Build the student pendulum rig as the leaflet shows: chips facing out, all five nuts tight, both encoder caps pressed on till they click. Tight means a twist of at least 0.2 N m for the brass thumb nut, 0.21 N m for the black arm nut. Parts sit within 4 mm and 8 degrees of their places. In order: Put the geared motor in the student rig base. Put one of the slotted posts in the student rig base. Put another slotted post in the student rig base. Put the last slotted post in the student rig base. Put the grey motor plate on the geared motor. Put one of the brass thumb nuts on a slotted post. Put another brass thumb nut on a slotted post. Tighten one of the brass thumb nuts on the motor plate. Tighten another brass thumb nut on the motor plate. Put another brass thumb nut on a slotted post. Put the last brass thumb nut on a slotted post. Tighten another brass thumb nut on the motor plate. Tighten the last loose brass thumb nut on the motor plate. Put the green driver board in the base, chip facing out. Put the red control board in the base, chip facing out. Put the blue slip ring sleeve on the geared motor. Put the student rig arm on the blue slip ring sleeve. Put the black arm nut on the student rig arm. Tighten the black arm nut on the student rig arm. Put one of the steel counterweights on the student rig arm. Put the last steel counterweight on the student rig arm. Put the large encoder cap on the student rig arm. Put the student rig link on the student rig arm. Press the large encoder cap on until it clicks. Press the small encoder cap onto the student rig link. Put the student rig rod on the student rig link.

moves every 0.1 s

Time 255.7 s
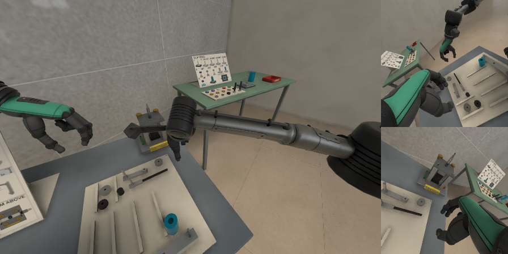C535 R486579326501600501476499597038t515520624i524573625m506573625r490540566l479539559e577540281 L421555309511599489413505451038t515480625i523426625m507427626r490459566l479461560e373535232 E506521

B475531545
B471535550
B469537554
B468537556
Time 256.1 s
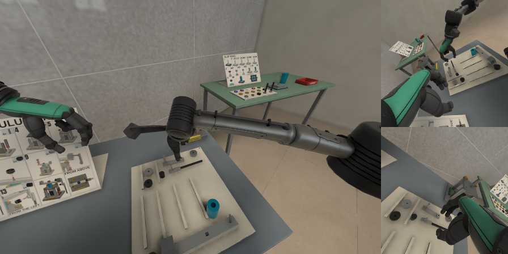C535 R486579326501600501476499597038t515520624i524573625m506573625r490540566l479539559e579540281 L421555309511599489413505451038t515480625i523426625m507427626r490459566l479461560e375535233 E506521

R500499499 B468537555
B470535552
B473532547
B477527541
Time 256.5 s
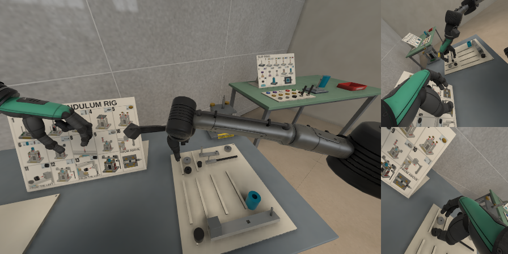C535 R486579327501600501476499597038t515520624i524573625m506573625r490540566l479539559e578540282 L421556309512599490413505451038t515480625i523426625m507427626r490459566l479461560e374535232 E506521

B481522533
B487516523
B493509512
B498505507
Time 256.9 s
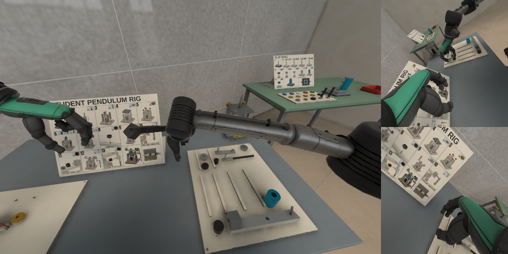C535 R486579327502600501476499597038t515520624i524573625m506573625r490540566l479539559e575541282 L421556310512599490413505451038t515480625i523426625m507427626r490459566l479461560e372535230 E506521

B498509510
B496517520
B493526530
B491534540
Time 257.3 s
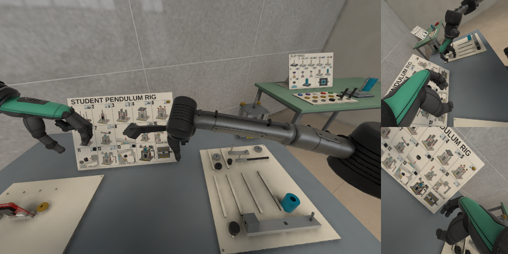C535 R486579326501600501476499597038t515520624i524573625m506573625r490540566l479539559e577540281 L421555309511599490413505451038t515480625i523426625m507427626r490459566l479461560e373535231 E506521

B489540547
B488544553
B487546557
B487548558
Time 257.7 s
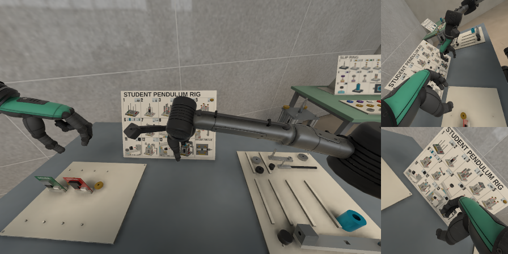C535 R486579326501600501476500597038t515520624i524573625m506573625r490540566l479539559e579540280 L421555309511599489413505451038t515480625i523426625m507427626r490459566l479461560e375535232 E506521

B487547557
B487545554
B489540548
B491534540
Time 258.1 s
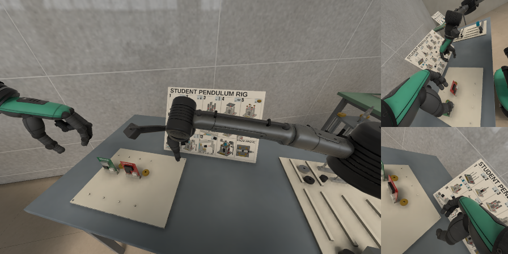C535 R486579327502600501476499597038t515520624i524573625m506573625r490540566l479539559e578541281 L421556309512599490413505451038t515480625i523426625m507427626r490459566l479461560e375535231 E506521

B493526532
B495518522
B498509510
hold
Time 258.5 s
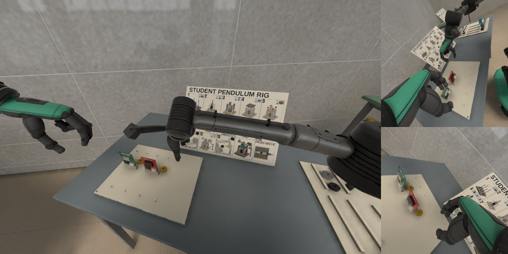C535 R486579327502600501476499597038t515520624i524573625m506573625r490540566l479539559e575540282 L421556309512599490413505451038t515480625i523426625m507427626r490459566l479461560e372535229 E506521

hold
hold
hold
hold
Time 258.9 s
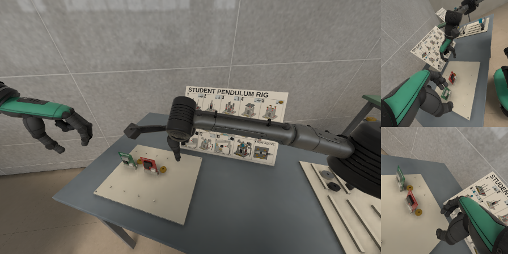C535 R486579327501600501476499597038t515520624i524573625m506573625r490540566l479539559e575540282 L421555309511599490413505451038t515480625i523426625m507427626r490459566l479461560e372535229 E506521

hold
hold
hold
hold
hold
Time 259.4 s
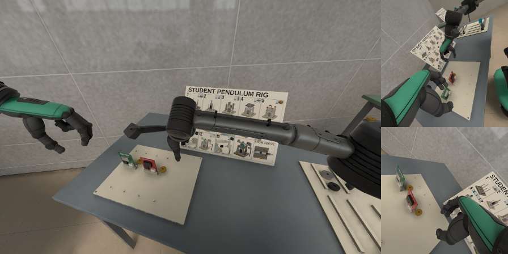C535 R486579327501600501476499597038t515520624i524573625m506573625r490540566l479539559e574540282 L421555309511599490413505451038t515480625i523426625m507427626r490459566l479461560e371535229 E506521

R490507501 L501504503501504500500
R478515502 L501509506502508501500
R468522503499500501500 L501514509502513501500
R465526503 L501516511503515501500
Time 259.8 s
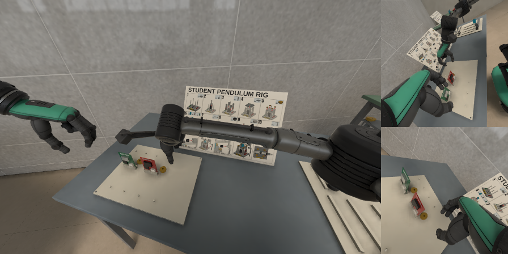C535 R478585327501600500476500597038t515520624i524573625m506573625r490540566l479539559e567543284 L421559312510599491408505461038t515480625i523426625m507427626r490459566l479461560e372535233 E506521

R472527502 L503518512503517502500
R483525500 L503518512503518502500
R493515500e493504500 L503518513504518502500
L503519513504517502500
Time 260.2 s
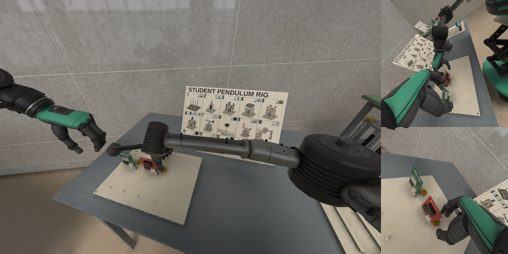C535 R470595328501600500476501597038t515520624i524573625m506573625r490540566l479539559e559547284 L422567317505600493401504486038t515480625i523426625m507427626r490459566l479461560e374535242 E506521

L503519512503517502500
L502519512503518502500
R500500500 L502518512504517502500
L502517512504516502500
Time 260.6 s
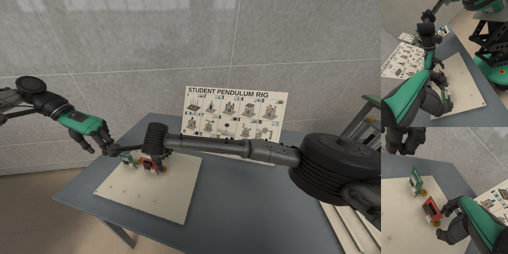C535 R469595328500600500476500597038t515520624i524573625m506573625r490540566l479539559e559547284 L423575322502600497401502512038t515480625i523426625m507427626r490459566l479461560e377536251 E506521

L502514510503514502500
L502511507502511501500
L501506503
hold
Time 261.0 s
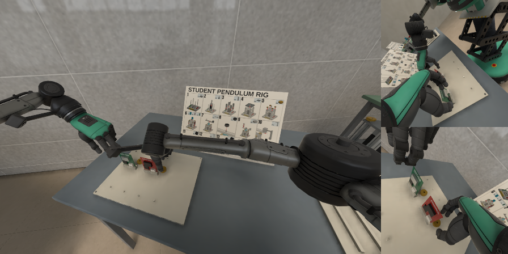C535 R469595328500600500476500597038t515520624i524573625m506573625r490540566l479539559e559547284 L423580326500600500404500527038t515480625i523426625m507427626r490459566l479461560e380537256 E506521

hold
hold
R500510502 L501499500
R500521504501500500500
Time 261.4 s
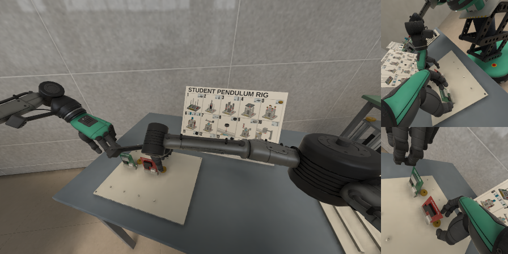C535 R469596328500600500476500597038t515520624i524573625m506573625r490540566l479539559e559548284 L423580326500600500404500527038t515480625i523426625m507427626r490459566l479461560e380537257 E506521

R500525503 L500499500500501500500
R500521501
R500513500
hold
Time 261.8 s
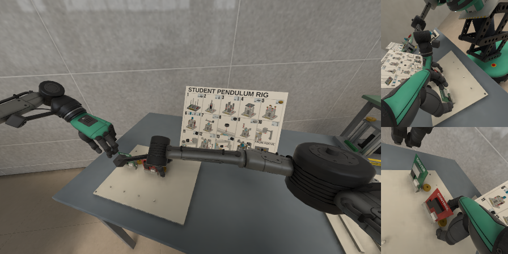C535 R469605329500600501476499597038t515520624i524573625m506573625r490540566l479539559e558552283 L423580326500600500404500528038t515480625i523426625m507427626r490459566l479461560e380537257 E506521

hold
Rt500502500i500497500m500497500
Rt500505500i500495500m500495500
Ri500494500m500495500
Rt500504500i500494500m500495500 L500500500
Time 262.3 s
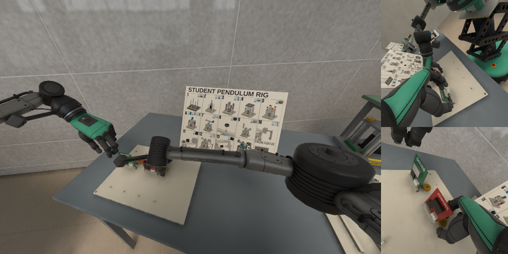C535 R469605329500600501476499597030t515524624i524569626m506569625r490540566l479539559e559552283 L423580326500600500404500528038t515480625i523426625m507427626r490459566l479461560e380537257 E506521

Rt500503500i500494500m500495500
Rt500503500i500494500m500495500
Rt500503500i500494500m500495500
Rt500504500i499494500m500495500
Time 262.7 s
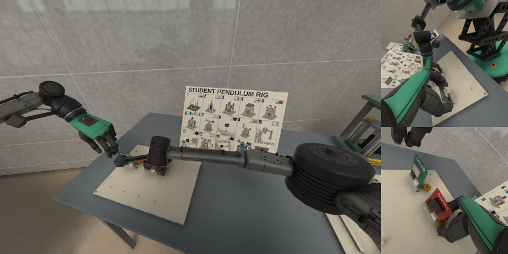C535 R469605329500600501476499597020t515527624i524562626m506563626r490540566l479539559e559552283 L423580326500600500404500528038t515480625i523426625m507427626r490459566l479461560e380537257 E506521

Rt500499500i499494500m501500500
Rt500504499i499498499m500498499
Rt501511498i499496498m500496498r500500498l500500498
Rt501513497m500495498r500500497l501500497
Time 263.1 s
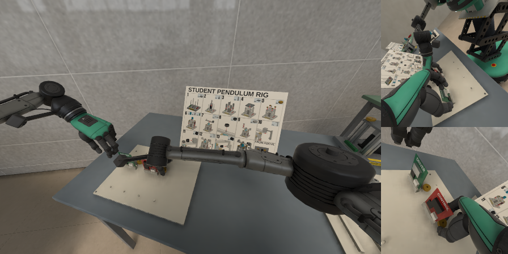C535 R469605329500600501476499597018t515527624i524559626m506562625r490540565l479539559e559552283 L423580326500600500404500528038t515480625i523426625m507427626r490459566l479461560e380537257 E506521

R500498500i499495498r500500497
R500494500t501512497i499493498m500493498r500500497l501501497
R500490500r500500497
R500485499l500500498
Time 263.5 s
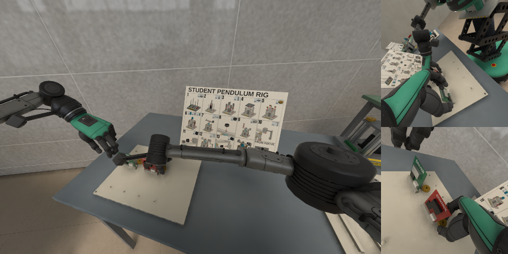C535 R469603329500600501476499597017t515528624i524559626m507562626r490540561l479540555e559551283 L423580326500600500404500528038t515480625i523426625m507427626r490459566l479461560e380537257 E506521

R500481499t501513497m499493497r500501497l500500498e501489502
R500478500l500500498e501487502
R500480500r500501497l500501498
R500487500t501514496r500501498
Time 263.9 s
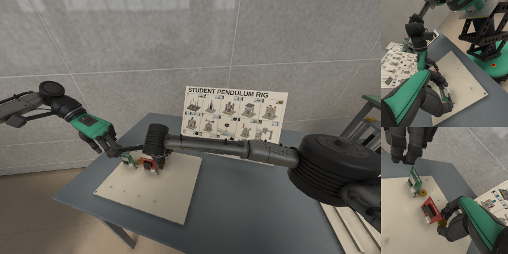C535 R469595329500600501476499597017t515528624i524559626m506561626r490541558l479540552e559547284 L423580326500600500404500528038t515480625i523426625m507427626r490459566l479461560e380537257 E506521

Rl500501499
Ri499493498m500493497r500501499l500501499
Rt501514496
R502499499t501515496m500492497r500501499 L502499501
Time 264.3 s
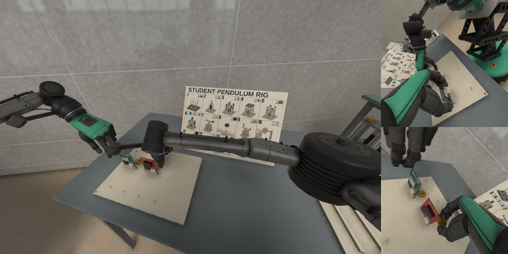C535 R469594329500600501476499597017t515528624i524559626m506562626r490542557l478541551e559547284 L423580326500600500404500528038t515480625i523426625m507427626r490459566l479461560e380537257 E506521

R510499498 L510495507
R520499498i498493497 L520492514
R529500498t501516495 L531495522e516496525
R533500497 L538504526e521497530
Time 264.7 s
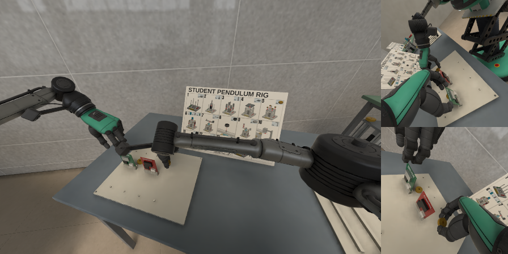C535 R477594328500600501476499597017t515528624i524559625m506562626r490542556l478542551e566547283 L431578332500600500404500528038t515480625i523426625m507427626r490459566l479461560e384536264 E506521

R530500497 L534521523
R524500497 L525536517
R513500498 L513539510
R504499499 L506532505
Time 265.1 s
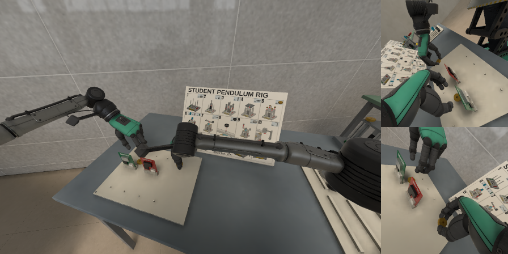C535 R487594327500600501476499597017t515529624i524559625m506562626r490542556l478542551e576548281 L442590339500600499404500528038t515480625i523426625m507427626r490459566l479461560e391540272 E506521

L501518502
L500506500
hold
hold
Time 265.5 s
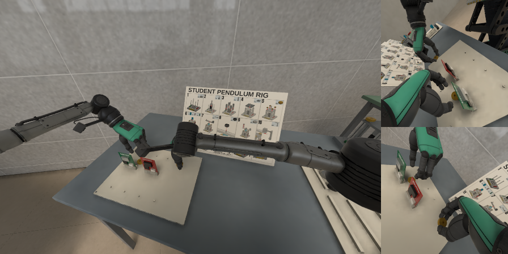C535 R487594327500600501476499597017t515529624i524559625m506562626r490542556l478542551e576548281 L442595340500600500404500528038t515480625i523426625m507427626r490459566l479461560e391542273 E506521

L500507498500500501500
L500515496
L500520495499499501500
L499521496
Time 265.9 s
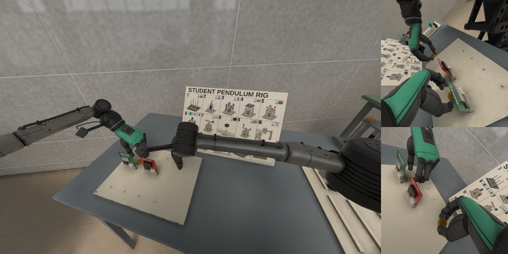C535 R487594327500600501476499597017t515529624i524559625m506562626r490542556l478542551e576548281 L442600339499600499404499528038t515480625i523426625m507427626r490459566l479461560e391543272 E506521

L500519497e500502500
Rm499491496r499501500 L500515498
L500507500
hold
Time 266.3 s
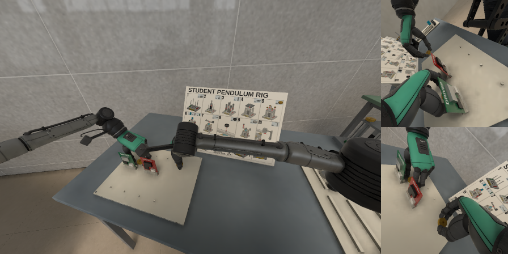C535 R487594327500600501476499597016t515529624i524559625m506562626r490543556l478542551e576548281 L442607338499600499404499527038t515480625i523426625m507427626r490459566l479461560e391544272 E506521

L500500500
Lt500496500i500502501m500504500
Lt500494500i500504501m500506500
Li500505500m500506500
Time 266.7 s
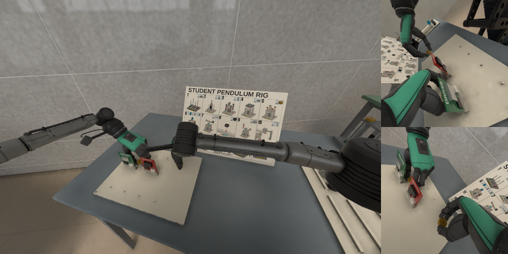C535 R487594327500600501476499597016t515529624i524559625m506561626r490543556l478542551e576548281 L442607338499600499404499527030t516475625i523429626m507431626r490459566l479461560e391544272 E506521

Lt499495500i500507500m500506500
Lt499495500i500507500m500506500
Lt500495500i500506500m500506500
Lt500498500i500507500m500501500
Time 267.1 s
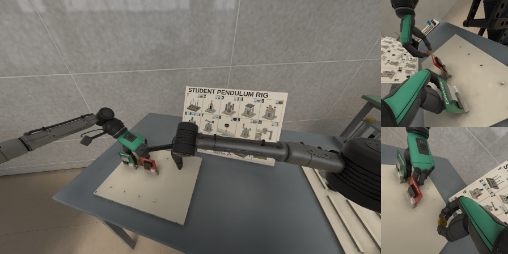C535 R487594327500600501476499597016t515529624i524559625m506561626r490543556l478542551e576548281 L442607338499600499404499527020t515472625i524437626m507436626r490459566l479461560e391544272 E506521

Lt500500499i500507499m500501499
Li500507499
Lt501492498i500502499m500505498
L500499500t502485497i499503499m499507498r500500498l500500498
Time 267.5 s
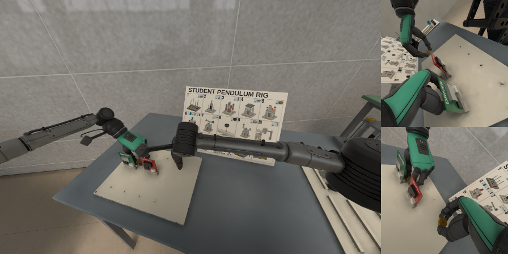C535 R487594327500600501476499597016t515529624i524559625m506561626r490543556l478542551e576548281 L442607338499600499404499527018t515472624i524441626m507437625r490459566l479461560e391544272 E506521

Rt500516495i499493498 Lt502481495i499504498m499508497r500500497l501500497
L500498500t501484496i499506498
L500495499r500500497l501500497
L500490499i498507498r500500497
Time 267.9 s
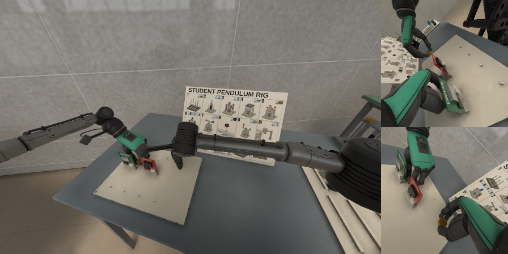C535 R487594327500600501476499597016t514529624i524559626m506562626r490543556l478542551e576548281 L442606338499600499404499527016t515470624i524440626m506437626r491460562l480461556e391544272 E506521

L500484500l500500497
L500480500r499500497
L501479500
L501480499r500499497l500499498
